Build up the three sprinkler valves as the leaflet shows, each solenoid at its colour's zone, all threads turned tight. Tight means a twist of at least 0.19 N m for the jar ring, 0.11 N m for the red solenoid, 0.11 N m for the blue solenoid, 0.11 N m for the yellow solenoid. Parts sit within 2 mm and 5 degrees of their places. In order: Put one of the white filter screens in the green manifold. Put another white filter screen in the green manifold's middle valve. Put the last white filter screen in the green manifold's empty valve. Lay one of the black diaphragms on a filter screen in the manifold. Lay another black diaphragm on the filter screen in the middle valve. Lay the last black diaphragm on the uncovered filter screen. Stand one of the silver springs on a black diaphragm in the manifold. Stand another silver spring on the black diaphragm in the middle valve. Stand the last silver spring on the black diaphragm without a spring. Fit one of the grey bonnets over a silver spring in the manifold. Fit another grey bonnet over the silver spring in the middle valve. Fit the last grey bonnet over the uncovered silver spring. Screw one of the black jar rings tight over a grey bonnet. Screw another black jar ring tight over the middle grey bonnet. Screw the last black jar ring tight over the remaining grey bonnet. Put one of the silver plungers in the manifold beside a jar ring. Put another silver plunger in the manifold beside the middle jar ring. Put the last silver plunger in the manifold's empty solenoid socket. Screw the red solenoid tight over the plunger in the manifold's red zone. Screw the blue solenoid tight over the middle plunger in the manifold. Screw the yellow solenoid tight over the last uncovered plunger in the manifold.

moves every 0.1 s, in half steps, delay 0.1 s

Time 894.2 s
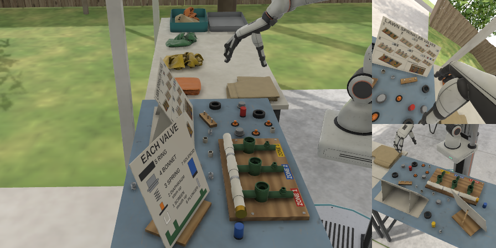C531 R560650633499600501408499539136t521485675i530648677m506649678r482650673l460647646e674564566

hold
Ri499500500m500498500
Ri497500500m500473498r500485502l500497502
Ri494500500m501437479r501441491l502469509
Ri493500499m502423446r502416458l509424494
Rm503444439r503429424l511414454
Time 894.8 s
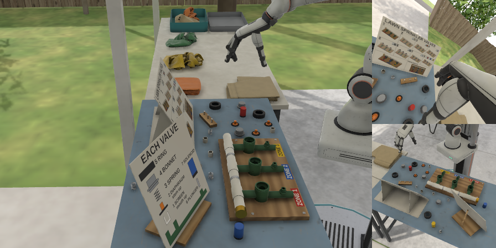C531 R560650633499600501408499539119t521485675i525648677m506601667r483608670l461627654e674564566

Rm502477456r501467433l506445432
R500500500m501495483r501494465l502484452
Rm500498491l500502479
Ri499501500m500500494r501501498l501501494
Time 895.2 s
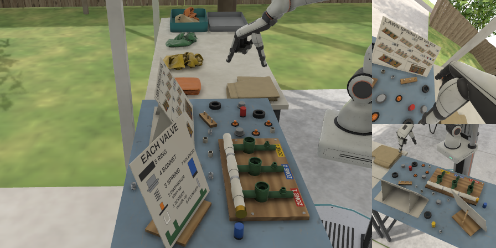C531 R560650633499600501408499539097t521484675i522643678m509562611r485556596l469554590e674564566

R501494498t500506501i499496500l501501495
R500486496500498500500t500511501i500490500
R496486489500492500500t500513501i500488500
R492494483500488500500t500513500i500489500
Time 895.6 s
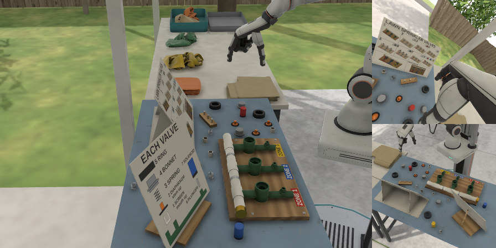C531 R559648632500600501407499538085t522493676i521635678m509562606r486557594l470555585e674564565

R487504476500484500500t500512500i500488500
R482512467499478502500t500513500i500488500
R481518460499474502500t500513500i500489500
R477526454499470502500t500512500i500488495
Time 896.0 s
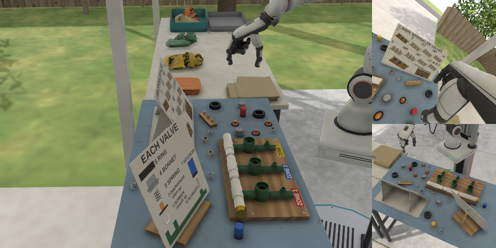C531 R556650626499600501403499524061t522509677i521620678m509562606r486557594l470555585e674564566

R475528450499468502500t500510499i500488489
R475526450499466502500t500509494i501488482
R474526448498466504500t500510486i502489483
R474524448498466504500t500509484i502490490
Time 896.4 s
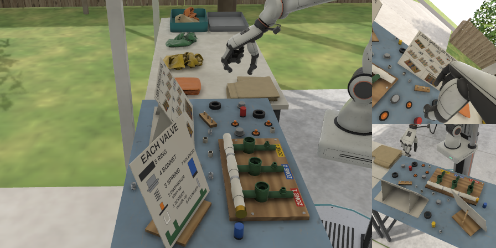C531 R550656616499600502400499499039t522523673i522603663m509562606r486557594l470555585e670563569

R474524448496466503500t500503492i502492497
R474522448496466503500t501505491i500497500
R474522448496466503500t502510494i500497500
R474522448498466504500t500503499i500497498m500500499r500500499
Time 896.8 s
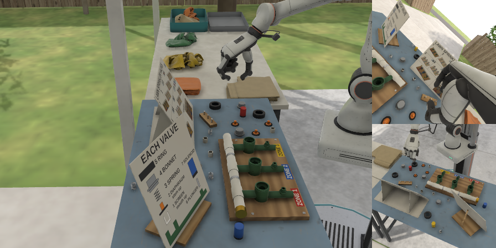C531 R544661604498600501404498474026t523531658i524595657m509562606r486557594l470555585e664563573

R474520448498466504500t500507500i502489496m500500496r500500496l500501497
R474520448497466501500t500500498i500499500m500499500r500499500l501500500
R474520448497466501500m500500501r500500501l500500501
R474522448496466503500t501500498
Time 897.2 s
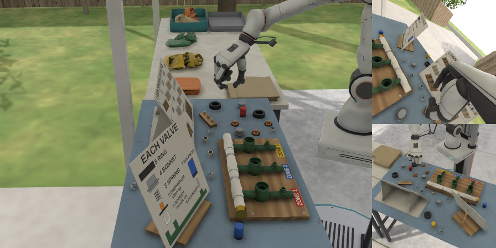C531 R538666593497600500414498450017t523538656i525590655m509561604r486557593l470555584e655564576

R474522448496466503500t501503499i500499500
R474522448497466501500t501510497i501491496m500500497r500501496l501501497
R474522448497466501500t501502500i500501500m500500501r500499500l501500500
R475524450496466503500t500500501m500500501r500500501
